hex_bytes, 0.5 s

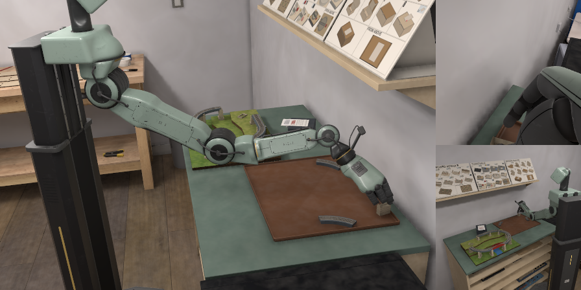R 471 805 1295, 49 85 18, 30 3 -95, 15, tips 20 32 149, 20 80 150, 8 52 90, -13 48 80. Base. Camera 876, -3 42 91, 100 6 0

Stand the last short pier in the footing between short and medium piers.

70F81C98F7F68177F8DFA800800800800800800800800800800800800800800800
